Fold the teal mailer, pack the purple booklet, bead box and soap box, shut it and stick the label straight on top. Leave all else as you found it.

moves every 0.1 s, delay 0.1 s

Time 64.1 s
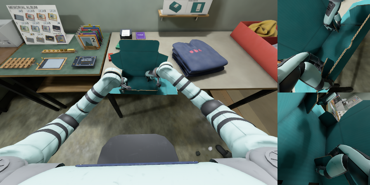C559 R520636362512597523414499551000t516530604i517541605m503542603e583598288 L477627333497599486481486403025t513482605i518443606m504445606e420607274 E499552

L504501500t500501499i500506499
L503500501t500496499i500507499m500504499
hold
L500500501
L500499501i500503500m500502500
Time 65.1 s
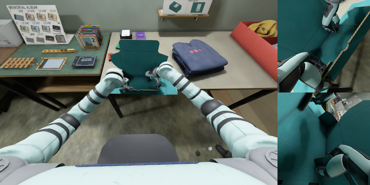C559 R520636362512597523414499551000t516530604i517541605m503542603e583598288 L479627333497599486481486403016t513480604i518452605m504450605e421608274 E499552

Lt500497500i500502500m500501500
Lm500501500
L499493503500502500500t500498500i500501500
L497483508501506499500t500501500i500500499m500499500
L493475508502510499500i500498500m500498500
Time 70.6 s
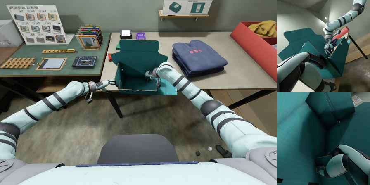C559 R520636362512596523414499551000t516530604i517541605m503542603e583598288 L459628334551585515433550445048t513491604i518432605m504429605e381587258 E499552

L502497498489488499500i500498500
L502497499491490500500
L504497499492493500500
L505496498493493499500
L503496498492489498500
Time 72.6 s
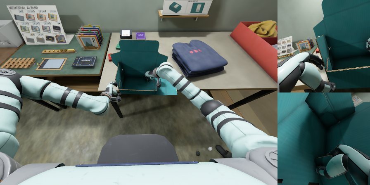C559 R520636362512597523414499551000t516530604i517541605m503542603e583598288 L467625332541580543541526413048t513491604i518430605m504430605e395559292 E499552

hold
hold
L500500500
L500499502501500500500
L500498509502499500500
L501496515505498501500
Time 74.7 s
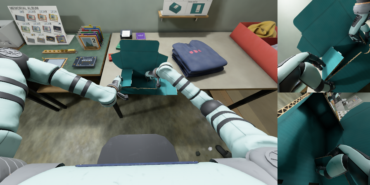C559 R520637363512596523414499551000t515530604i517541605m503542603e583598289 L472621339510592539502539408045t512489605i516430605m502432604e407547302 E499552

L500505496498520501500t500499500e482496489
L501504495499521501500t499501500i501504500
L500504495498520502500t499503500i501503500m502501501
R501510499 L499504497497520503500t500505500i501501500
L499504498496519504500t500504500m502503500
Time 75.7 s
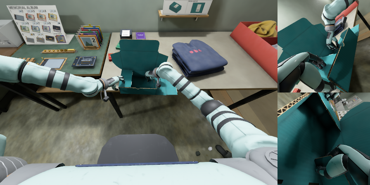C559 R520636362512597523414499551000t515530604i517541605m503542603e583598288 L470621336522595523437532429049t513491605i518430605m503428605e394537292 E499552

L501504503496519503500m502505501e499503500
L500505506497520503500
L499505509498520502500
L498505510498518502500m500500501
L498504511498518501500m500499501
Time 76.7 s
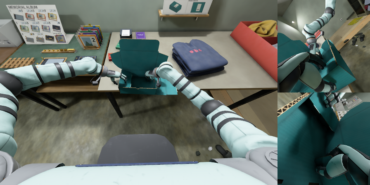C559 R520636362512596523414499551000t515530604i517541605m503542603e583598288 L470623344523597503403523489048t513491605i518431605m506430606e394559291 E499552

L504509509506509511500m498501500
L502511505511504511500
L501512502514501509500i499500500m498502500
L500515502509500507500
L500516504502499505500m499501500
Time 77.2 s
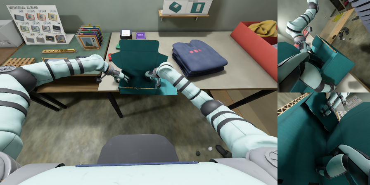C559 R520636362512597523414499551000t515530604i517541605m503542603e583598288 L471628348507599513400506504048t513491605i518430605m504430606e400559296 E499552

L500510504
Li500502501
L500500500
hold
Lt500497500i500499500m501501500
Lt500496500i500498500
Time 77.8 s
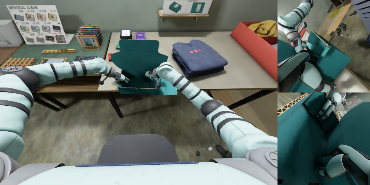C559 R520636362512597523414499551000t515530604i517541605m503542603e583598288 L471633350501598517400501504048t513491605i517430606m503431606e402560297 E499552

Lt500496500
Lt500496500i500498500
Lt500496500i500498500
Lt500496500i500498500
Lt500496500i500497500
Lt500496500
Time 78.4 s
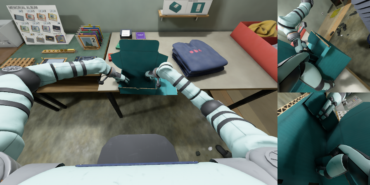C559 R520636362512597523414499551000t515530604i517541605m503542603e583598287 L471633350501598517400501504044t513485605i517427606m503431606e402560297 E499552

Lt500496500i500497500
Lt500496500i500497500
Lt500496500
Lt500496500i500497500
Lt499498500
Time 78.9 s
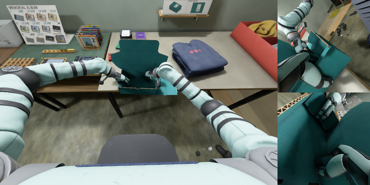C559 R520636362512597523414499551000t515530604i517541605m503542603e583598287 L471633350501598517400501504040t513480605i517422606m503431606e402560297 E499552

Lt500489497i500506500m500505499
Lt502478492i500515500m500509498
Lt503471487i500521499m500512497
Lt503474488
L502498500t503472488i500513497m500512497
L503497500t502473489m500510499
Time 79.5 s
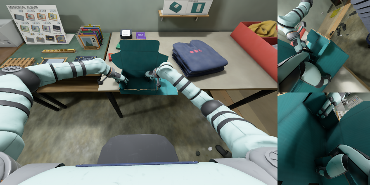C559 R520636362513596523414499551000t515529604i517540605m503542603e584598287 L470634349501599517400500504017t515470602i518439606m503440603e403560297 E499552

L504496500i500507498
L504496500t501475488m501506499
L503496501t500475488i500504499
L503496501
L503496500500499500500t500474487i500506498m500508498
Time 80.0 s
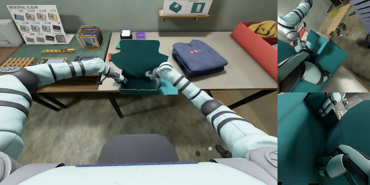C559 R520636362513596523414499551000t515529604i517540605m503542603e584598288 L469633349501599517400500504005t516464602i518446604m504446603e402560296 E499552

L503496500
L502496501t500476488
L502496501m500509497
hold
Li499507498
Lt499477487m500510496
hold
L503498501t499480489i500505499m500508497
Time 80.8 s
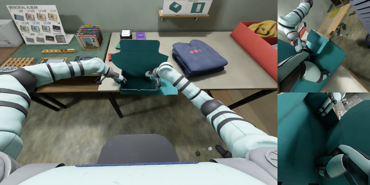C559 R520636362513597523414499551000t515529604i517540605m503542603e584598288 L468633349500599517400500503004t515462603i517445604m503446605e401560296 E499552

L503501501t498484492i501501500m501506498
L503504501t498488494i501499500m501505498
L502506501t497490495i500498500
L502509501t497492496i500497500
Lt497493497i500497501m500504499
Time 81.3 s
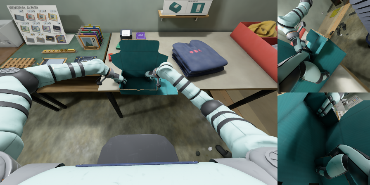C559 R520636362513596523414499551000t515529604i517540605m503542603e583598288 L468635349501598518400500503005t513462603i518443604m504446604e401561296 E499552

Lt499494498m500503499
R500511499 Lt500494498
Lt500494498i500499500
Lm500502500
Li500499500
R500500501500500500500t499509498i500496498 Lt501494498
R500503500t500503499i500499499 Li500499500
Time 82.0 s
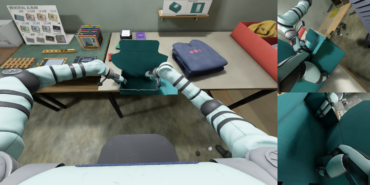C559 R520636362513596523414499551000t515529604i517540605m503542603e583598288 L468636349501598517400500503008t511464603i518440605m504446604e401562296 E499552

R500507499499499500500t500499500i500499500m500501500
Rt499498500i500501500m500502500 L501500499
Rt500497500i500502500m500503500
Rt500497500i500505501m500503500 Li500501500m500503499
R501503498t500493500i500511500m500509501
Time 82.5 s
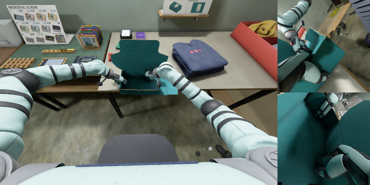C559 R520636362512597523414499551002t515528604i517541605m503543603e583598287 L468636349501598517400500503009t512464603i518439605m504446605e401562295 E499552

R502492496t499485500i500522499m500513501
R503479495500499500500t498480500i500531497m500517502 Lt501493498
R504466494t498483500i500522499m500518501
R503461492500498500500t499490501i501512501m500514501 Lt502493498
R499461493499497500500t500497500
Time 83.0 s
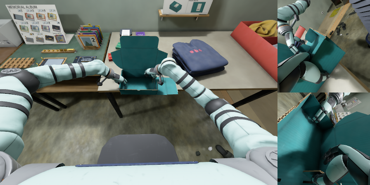C559 R521626359512597523413499550047t513507604i517569604m503564605e587595287 L468636349500598517400500503008t512464604i518440605m504446605e401561295 E499552

R491465495498496500500
R475477498496493501500t500501500i500499500
R461490500495490502500t500502500
R455496502495489502500t500503500
R453497503494490502500 Lm499503499
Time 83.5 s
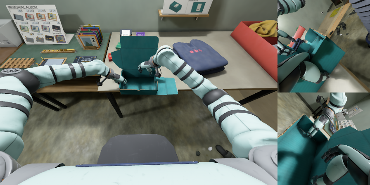C559 R508614357508598518407501538050t513507604i518569605m503570605e582588295 L468636349500598517400500503008t512464604i518440605m504446605e401562295 E499552

R453498502494490502500
R455498502495489502500
R457498502496490503500
R462500502496492503500
R476506501498494501500 Lt502494498
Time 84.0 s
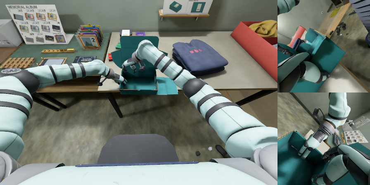C559 R483613359502600508402500519048t513509604i518569605m503570605e560581303 L469636348500599517400500503008t512464604i518440605m503446605e401561295 E499552

R489510499
R497507499500499501500 Lt502493498m500504499
R501502499500500501500
hold
hold
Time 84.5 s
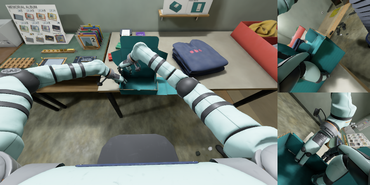C559 R478617359501600507401500515048t513509604i518569605m503570605e552580303 L469636348500599517400500503008t512464604i518440605m503446605e401561295 E499552

hold
hold
R501498499
hold
R501498498
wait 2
R502500499
R503505499
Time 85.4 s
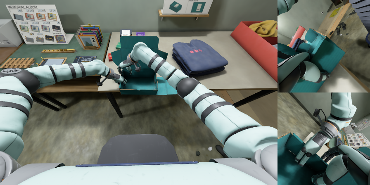C559 R478617358501600507401500515048t513509604i518569605m503570605e552580303 L469636349500599517400500503008t512463604i518440605m503446605e401561295 E499552

R504510498500499500500
R505512498
R505515499
Ri501498501 Lt503493498
hold
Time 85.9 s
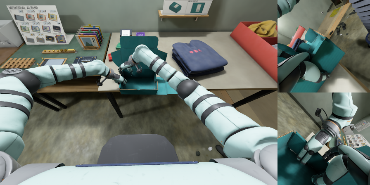C559 R478619359498600507401496514050t513509604i516573604m503570605e553582304 L468636349500598517400500503008t512464604i518440605m503446605e401562296 E499552

Ri502496502
R503513500i502495502
Ri502494502
Ri502493502
hold
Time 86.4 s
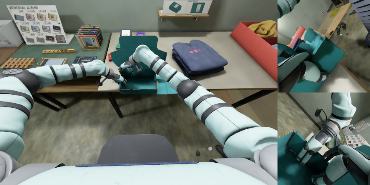C559 R479619359496600507401495514050t513509604i517573605m503570605e553583303 L468636349500598517400500503008t512464604i518440605m503446605e401562296 E499552

Ri502492501
R504517500
R505519500i502492501
Ri502491501
hold
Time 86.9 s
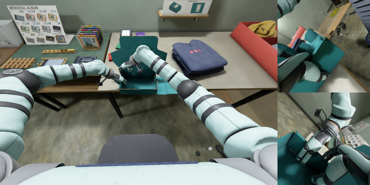C559 R479619360495600508401494515050t513509604i517573606m503570605e554583304 L468636350500598517400500503008t512464604i518440605m503446605e401562296 E499552

R504518500i503489500
Ri502488500
Ri502487500
R503518499i502487500
Ri502486500
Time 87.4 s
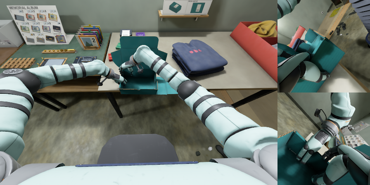C559 R479619360495600507401494515050t513509604i518573605m503570605e554583303 L468636350500598517400500503008t512464604i518440605m503446605e402562296 E499552

hold
Ri502486500
Ri502486500
R504514499i502485500 L500501500
R503509499 L500503500
R503503499i501484500
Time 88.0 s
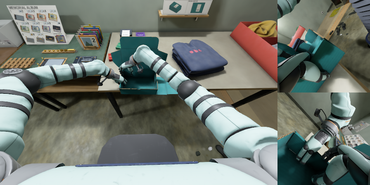C559 R479619359496600507401495515049t513509604i518572605m503570605e554583303 L468636349500598517400500503008t513464604i518440605m503446605e402562296 E499552

R503498498
R506489498i500484499 Lt502493497
R511479498501501497500i499497499 L501502499
R524482497502505497500i499509500
R540492497504509498500i499512500e536510493
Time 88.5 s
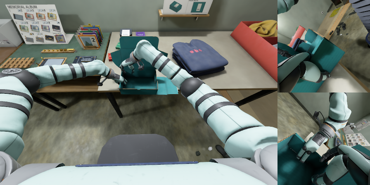C559 R482614358500600508401499516042t513509604i519557605m503570605e557581303 L469636348500599517400500503008t513464604i518441605m503446605e402562295 E499552

R550498496505512498500e543515487
R554500496506513498500i500505500
R554501497506513497500i500502500
R553501497505513497500
R548501497505512498500
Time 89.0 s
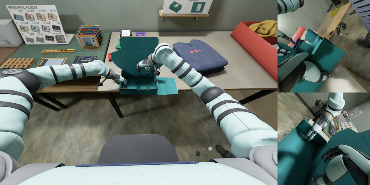C559 R510612357508598518408500539048t513509604i518569605m503570605e580587297 L469636349500598517400500503008t513464604i518441605m503446605e401562295 E499552

R541501497504510498500
R526501498503506498500
R510500499
hold
hold
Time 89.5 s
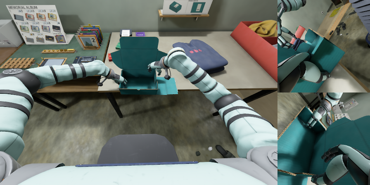C559 R525613357513596523413500550048t513509604i518569605m503570605e593588290 L468636349500598517400500503008t513464604i518441605m503446605e401562295 E499552

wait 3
R499500499
hold
hold
L500499499
hold
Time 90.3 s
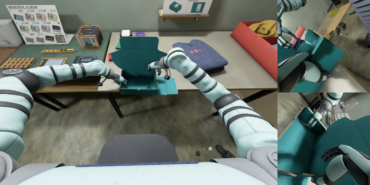C559 R525613357513597523413500550048t513509604i518569605m503570605e593588290 L469636349500599517400500503008t513464604i518441605m503446605e401562295 E499552

Lt500493498m501503499
hold
hold
L500498499500500500500
hold
L500499499t501492497i500501500m500505499
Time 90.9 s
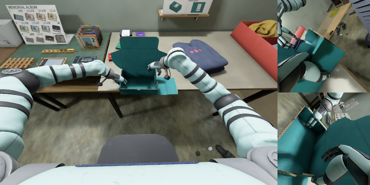C559 R525613356513597523413500550048t513509604i518569605m503570605e593588290 L468636348500599517400500503008t513464604i518440605m504446605e401562295 E499552

hold
R503499494501499501500 L500500499t500495499m500503500
R508501481504497502500 L500501499t500499500i500499500m500500499
R514503468508494502500 L501502499t500501500i500498500m500499499
R518505459511491503500 Lt500502500i500497500m500498500
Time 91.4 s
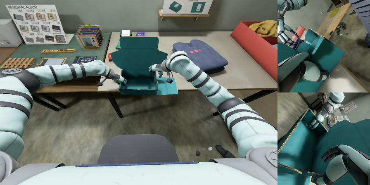C559 R528613351510596527412496547048t513509604i518570605m503570605e597590286 L469636348500599517400500503009t513464605i518441605m503446605e401562295 E499552

R520506454512489504500 L500501499t500502499i500496500m500497500
R521506451512488504500e534510442 Lt500502499i500495500m500497500
R521507451512488504500e531504438 L500496498501500499500t500511500i500489501m500493500
R521507452512489504500e530495436 L501484496504499499500t500520500i500481500m500488500
R522511455512490505500e527486436 L502471494506498500500t500522500i500483500m500486500
